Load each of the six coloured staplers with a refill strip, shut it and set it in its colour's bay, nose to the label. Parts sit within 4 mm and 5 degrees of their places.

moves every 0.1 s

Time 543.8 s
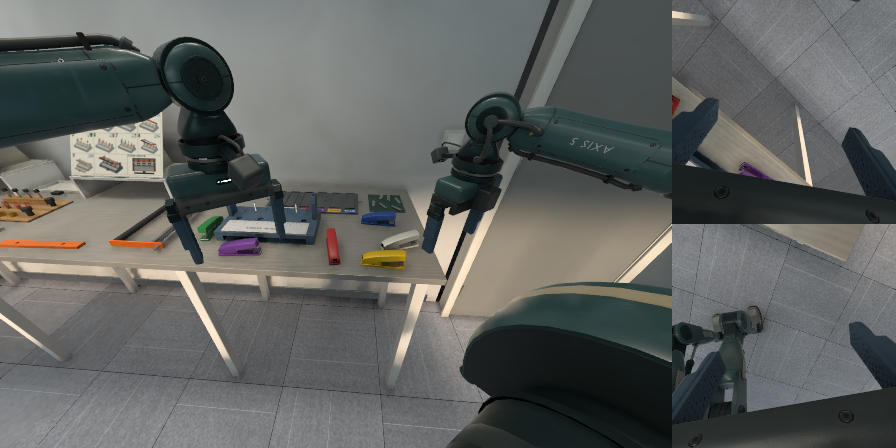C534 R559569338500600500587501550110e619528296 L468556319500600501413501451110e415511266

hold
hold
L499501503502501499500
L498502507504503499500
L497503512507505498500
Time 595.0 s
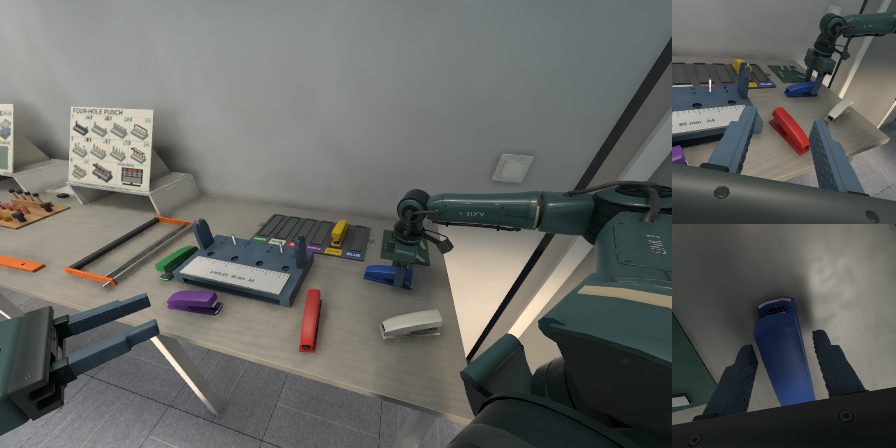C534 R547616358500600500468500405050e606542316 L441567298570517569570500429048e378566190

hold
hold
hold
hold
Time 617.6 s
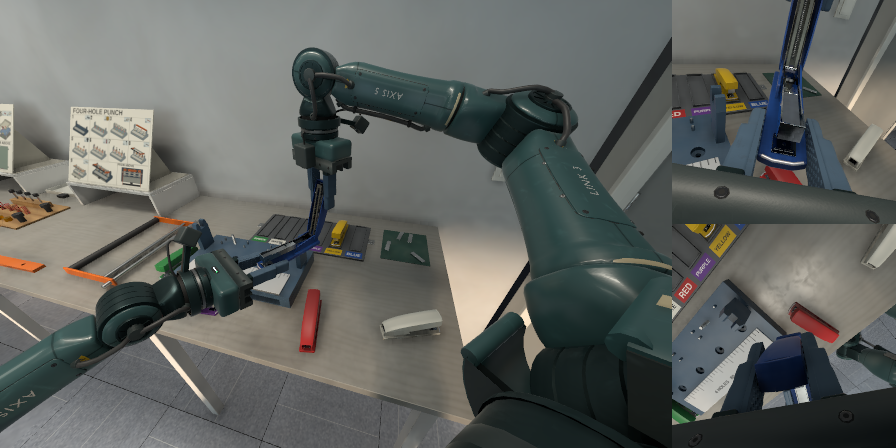C534 R496556352500600501569500428030e568517333 L476574333570520568570500428034e390577239

R480495481499500501500
R480499481
R480503481
R481507481
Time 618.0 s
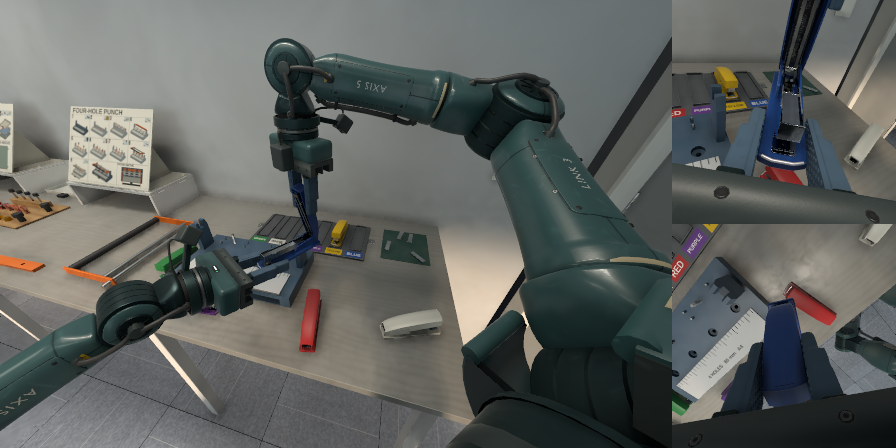C534 R488555344500600501570500428031e562514333 L477574333570521568570500428034e390576240

R482510482
R482513483
R483516484
R485519486
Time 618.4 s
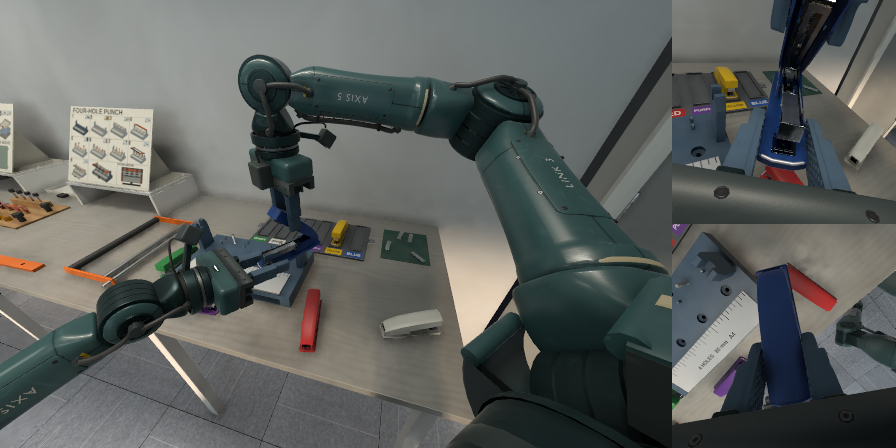C534 R481560337500600501570500428031e556514333 L477574333570522568570501428034e390576240

R488520489
R491520492
R494518494
R496515496e498502501
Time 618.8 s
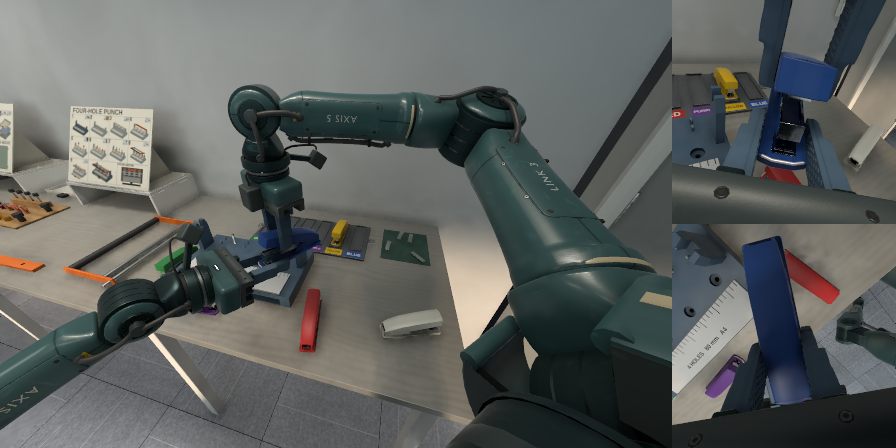C534 R477568334500600500570500428031e553517334 L477574333570521568570500428034e390576240

R497513498
R498511499
R499507500
hold
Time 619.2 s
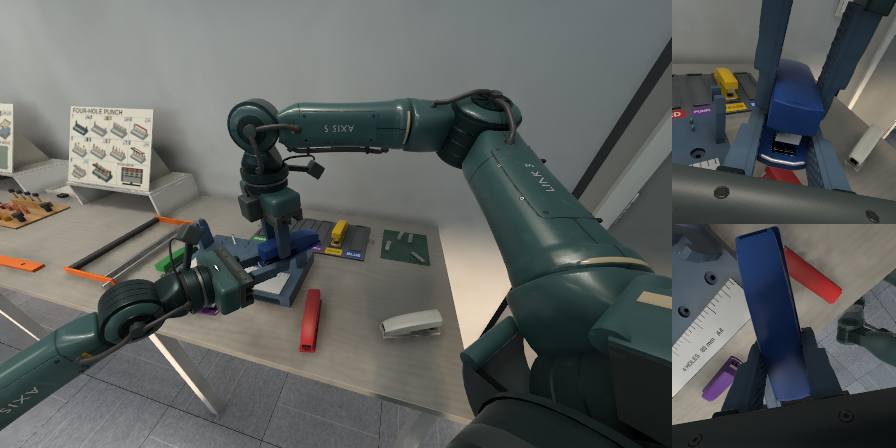C534 R477571333500600500570500428030e552517335 L477574333570521568570500428034e390576240

hold
hold
R500502501500501500490 L500498499501500499514
hold
hold
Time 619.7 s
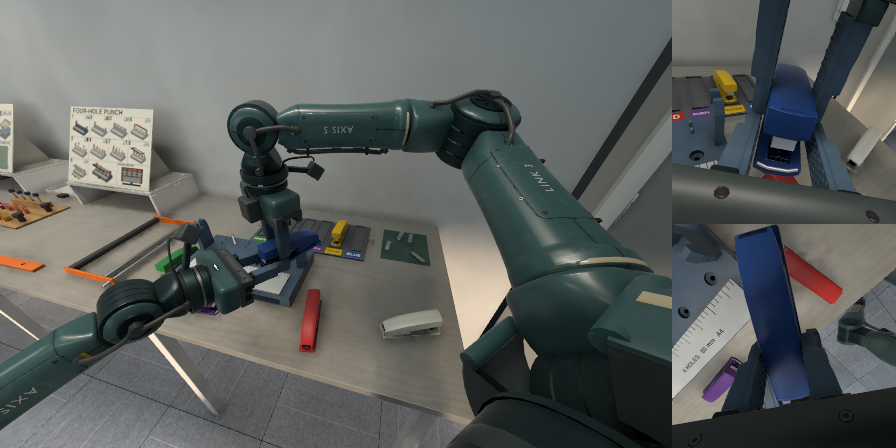C534 R476572333500600500569500428030e552518335 L477573333570520568570500428043e390576240

hold
R505498505500499500500 L493500495
R514497514 L482497484499500501500
R521497523500498500500 L472493474
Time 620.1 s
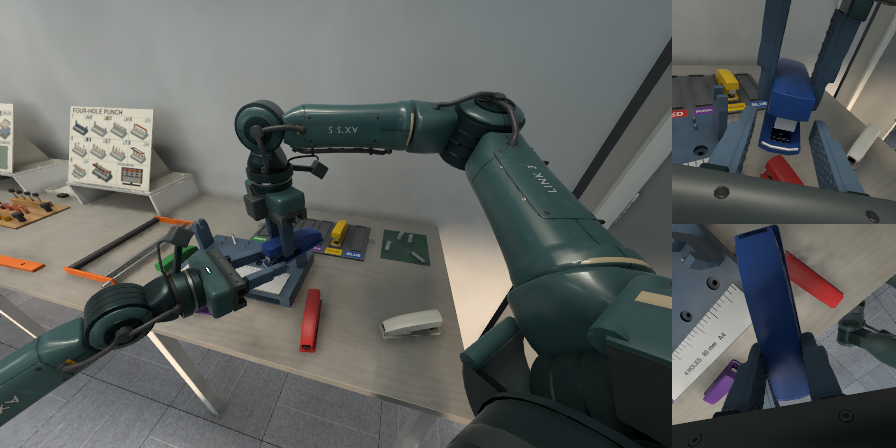C534 R479571336499600500570500428030e555518335 L473573330570520568570500428048e387575236

R525498529500497500500 L466492468e475479458
R527501534501494499500 L464492465e479483452
R529505539501491499500 L462493464501500499500e484488446
R529507540500489500500 L463495463
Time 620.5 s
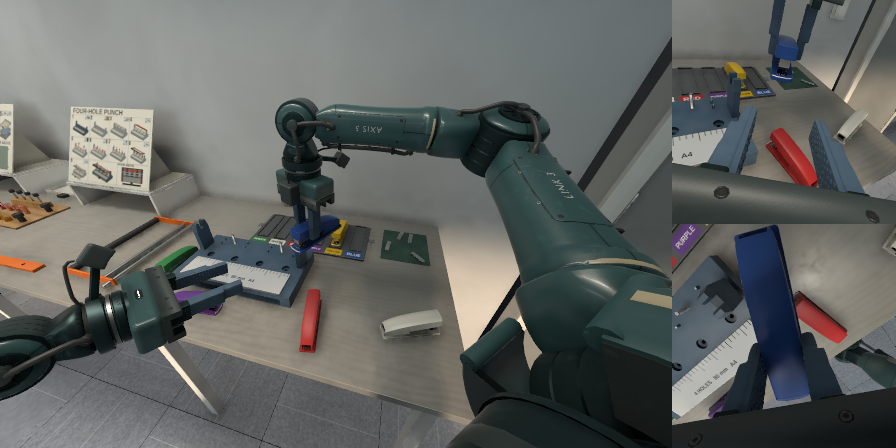C534 R490572350500600500576500435030e564522335 L458570316570520569570501429048e378568216

R529508541500489500500 L463494464501500498500
R528508541501489499500 L465495465
R528509542501489499500 L468496469
R527512541501489500500 L477497478501500499500
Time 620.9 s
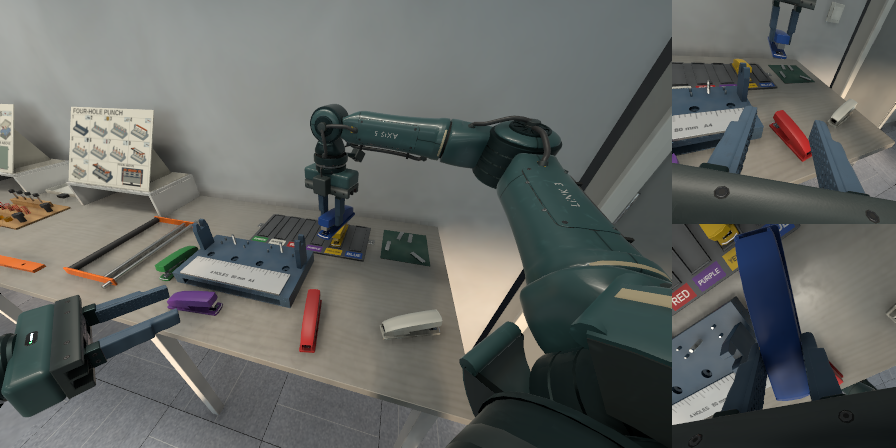C534 R503576368500600500585500448030e570527335 L443568301570519569570500429048e378565194

R527517539501489500500 L490498490
R526523537501488500500e502509502
R524528535500488500500 L499500500
R521531532501489500500
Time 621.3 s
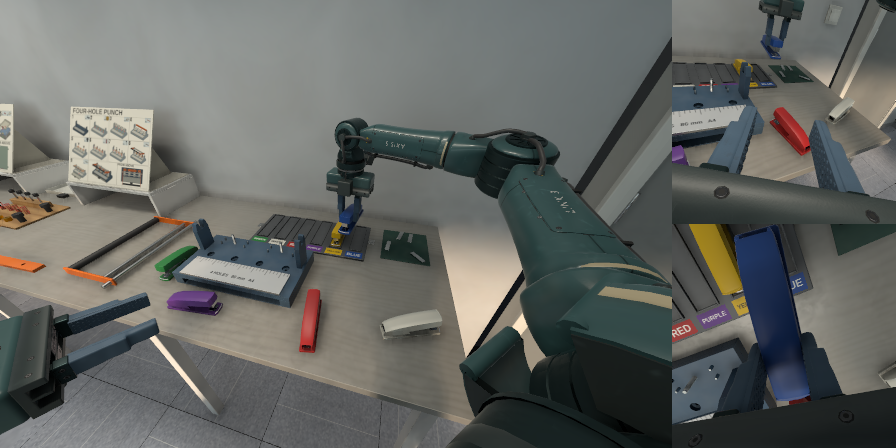C534 R514585384500600500593500463030e572531335 L441567298570517569570500429048e378565190

R519534528501490500500
R514535521501492500500
R507534512
R502525504
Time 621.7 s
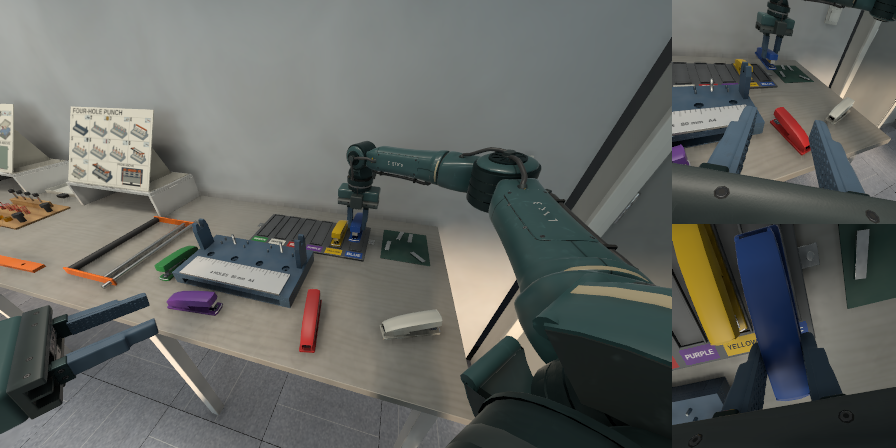C534 R520600393500600501597500474030e570538337 L441567298570517569570500429048e378565189

R500511501
hold
R499499500500499500500
hold
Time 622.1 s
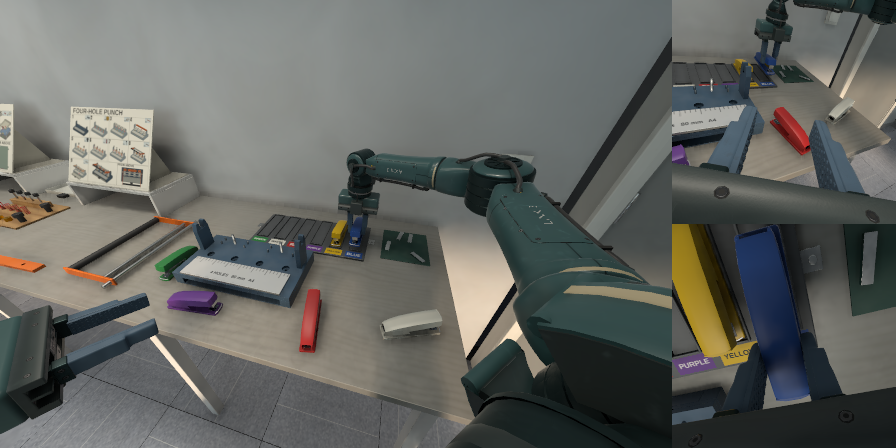C534 R520603393500600501597500474030e570539337 L441567298570517569570500429048e378565190

hold
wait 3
L500501500
L500502500
hold
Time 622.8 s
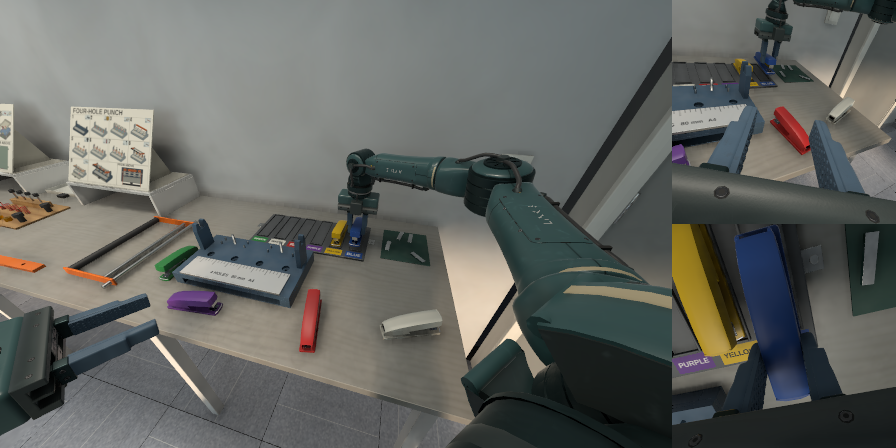C534 R520603393500600501597500475030e570539337 L441568298570517569570500429048e378565190

L500500500
hold
R501501501
R503507508499500500500
R504514516498500501500
R504518519498499501500
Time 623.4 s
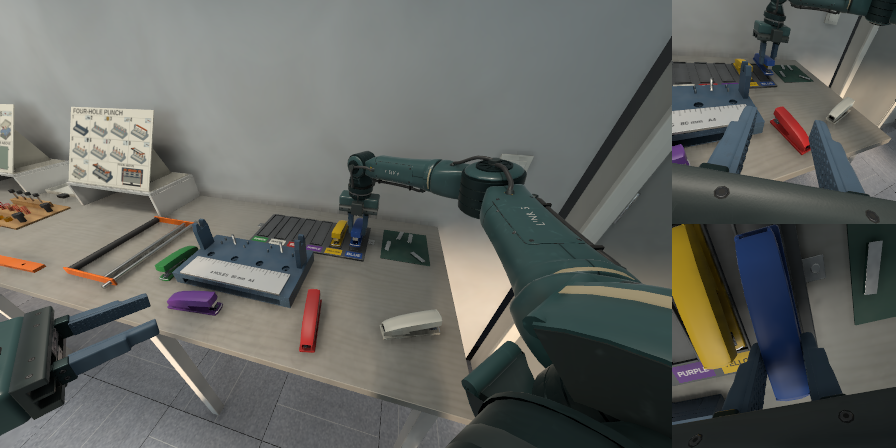C534 R521606397500600499597500475030e567541338 L441567298570517569570500429048e378565190

R504519516498499501500
R503516509
R501512504
R500506501
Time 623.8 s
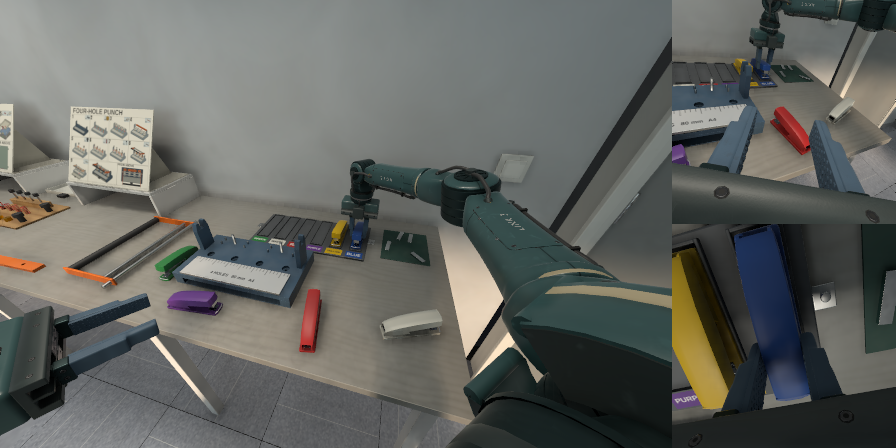C534 R522613401499600498597500476030e561546339 L441567298570517569570500429048e378565190

hold
hold
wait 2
R500501500500500500520
hold
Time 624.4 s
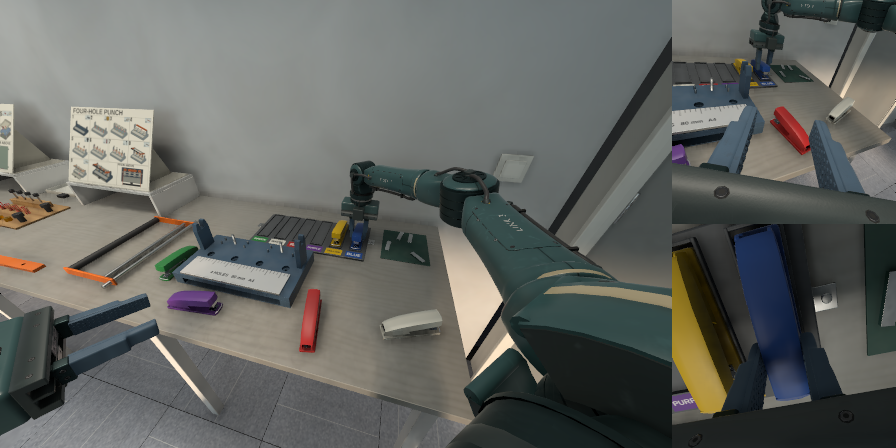C534 R522614401499600497597500476030e561546339 L441567298570517569570500429048e378565190

hold
hold
hold
hold
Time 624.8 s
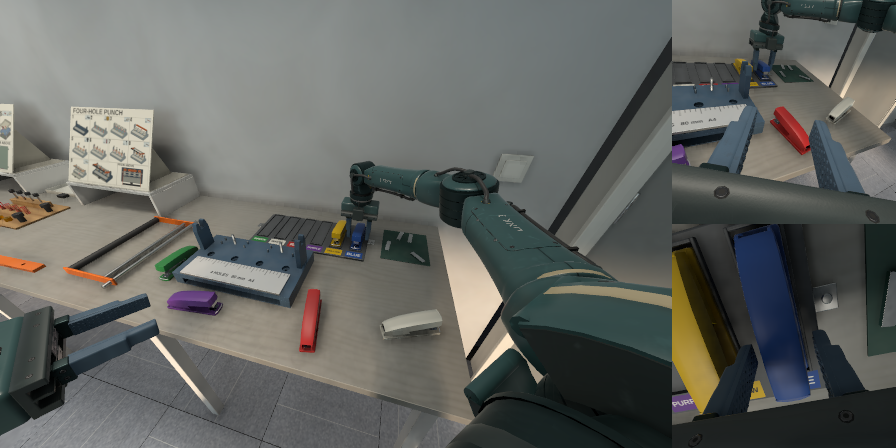C534 R522614401499600497597500476050e561546339 L441567298570517569570500429048e378565190

R500491500
R500476500
R498467494500507500500
R493469483500520499500
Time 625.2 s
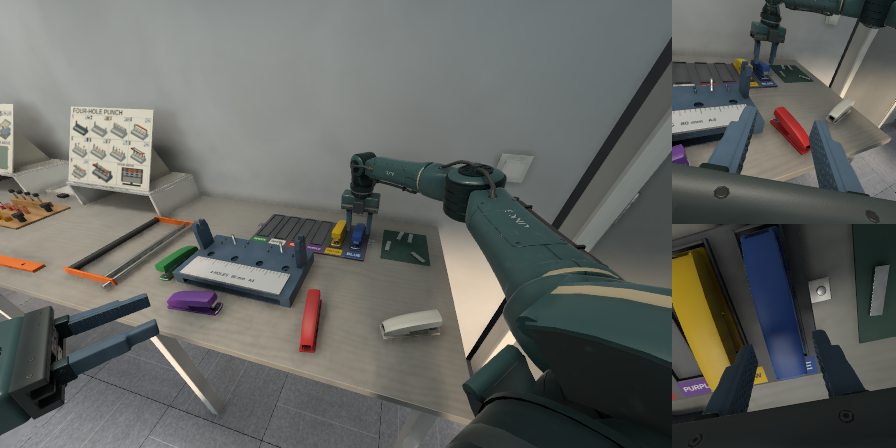C534 R522606400499600498596501472050e563542338 L441567298570517569570500429048e378565190

R488478474500533498500e518484496
R484491467500542498500e518487495
R483500463500547498500e515492496
R482502462499548499500e513496496
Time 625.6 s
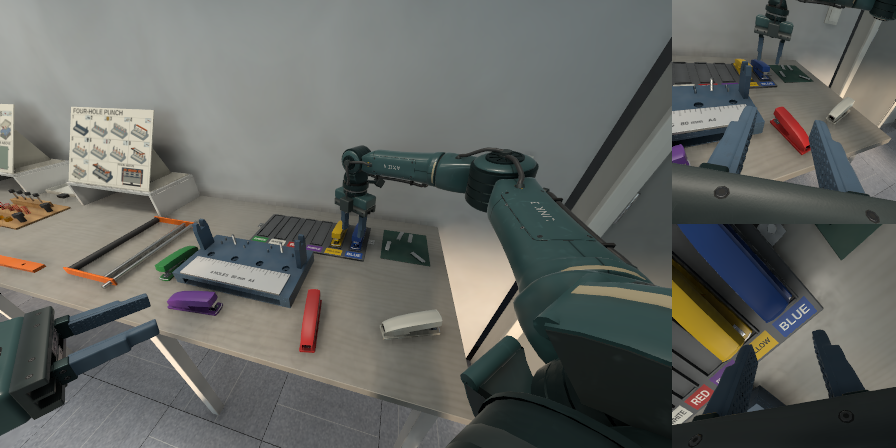C534 R516601387500600499566499425050e570537337 L441567298570517569570500429048e378565190

R482502463499549499500e508494497
R482503463500548499500e505494498
R482503462500548499500
R482503462500549500500
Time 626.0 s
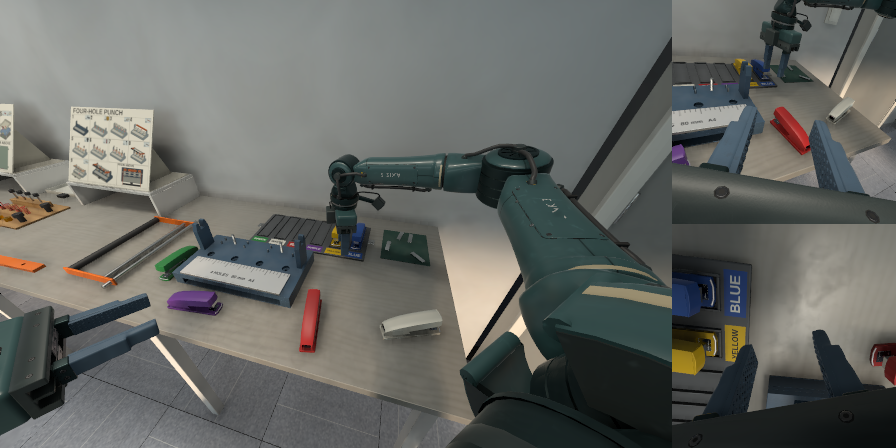C534 R508602371500600499502499400050e573535336 L441567298570517569570500429048e378565190

R483503463500549499500
R483504463500549499500
R482503463500549500500
R481503462500549500500e490494502
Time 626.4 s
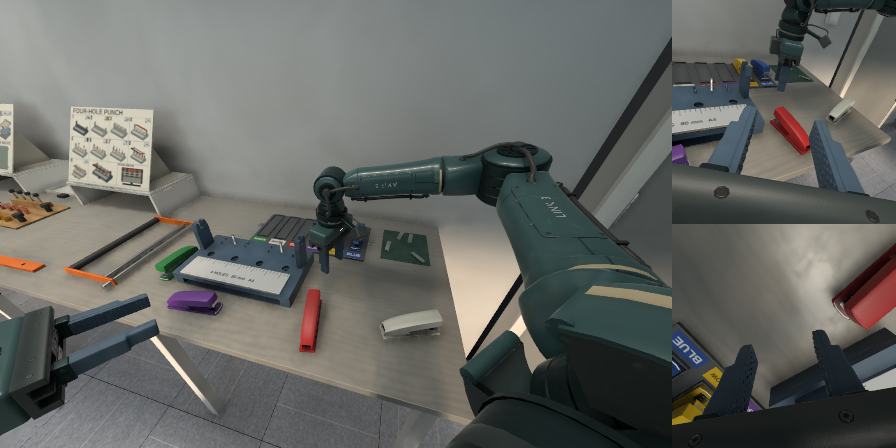C534 R501603355500600500436500423050e572534336 L441567298570517569570500429048e378565190

R481503463500548500500e488492502
R482504463500548500500
R484504465500546500500
R485505470500540500500
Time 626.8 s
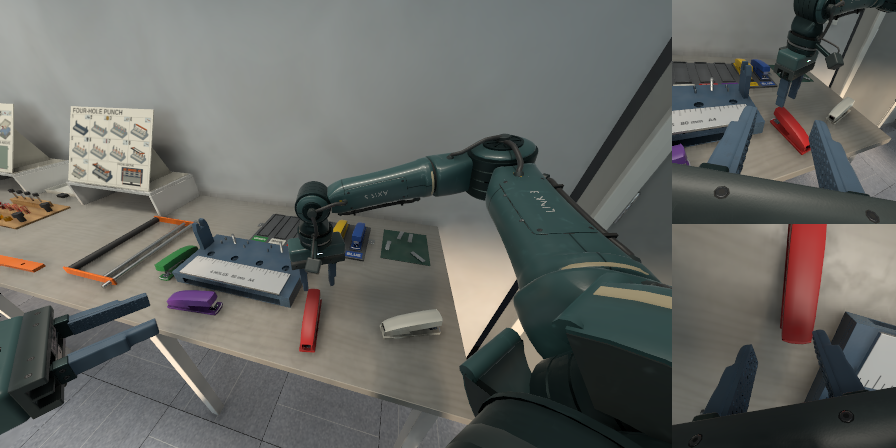C534 R493604339500600501402500482050e566531337 L441567298570517569570500429048e378565190

R489505478499528500500
R495503489499513500500
hold
R501500500500500500500
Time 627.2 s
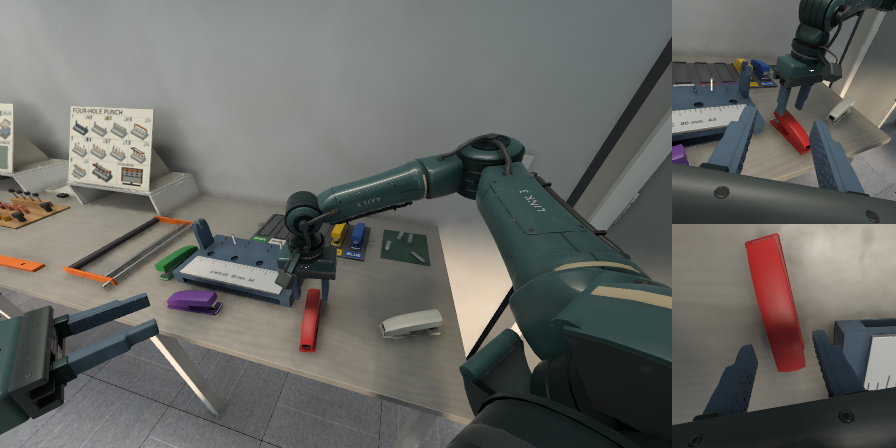C534 R490606334500600500400500507050e563531338 L441567298570517569570500429048e378565190

hold
hold
R499510501
R499521501500499500500
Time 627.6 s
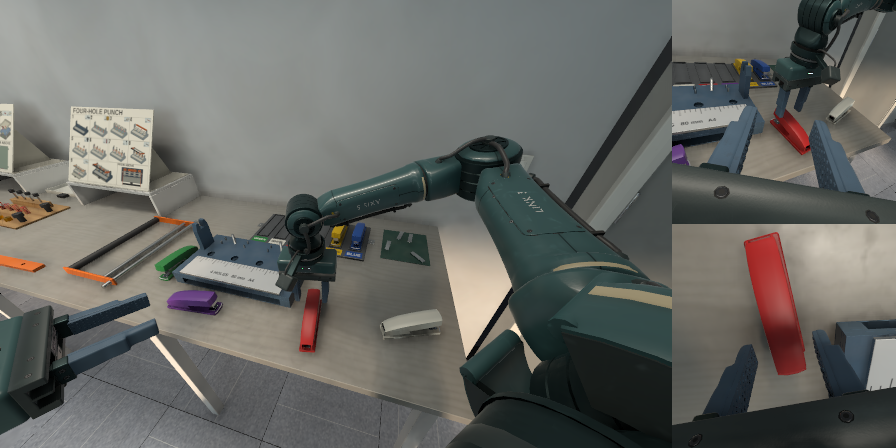C534 R490609334500600500400500506050e562532338 L441567298570517569570500429048e378565190

R499526501
R499523500
R500514500
hold
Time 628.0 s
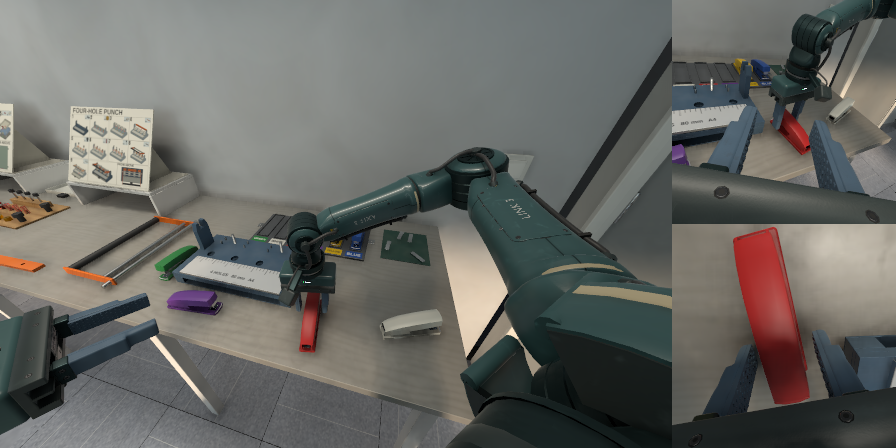C534 R490616334500600500400500506050e561537338 L441567298570517569570500429048e378565190

hold
hold
R500500500
hold
hold
R500500500500500500468
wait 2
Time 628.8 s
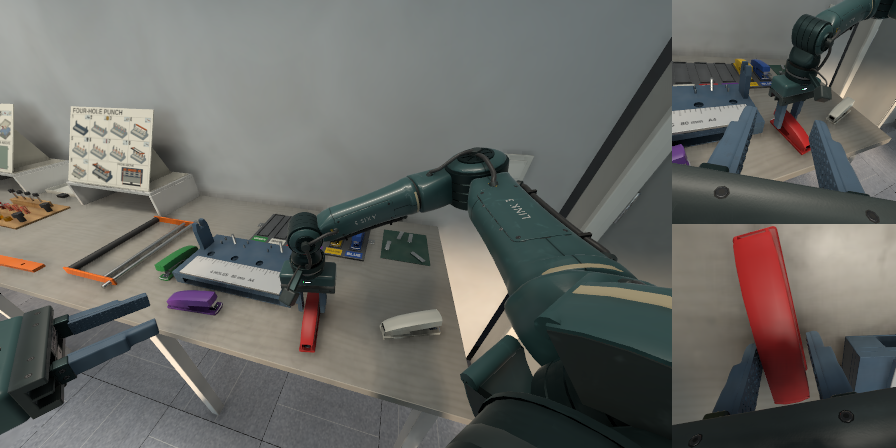C534 R490616334500600500400500506035e561537338 L441567298570517569570500429048e378565190

hold
hold
hold
R500492500e500492499
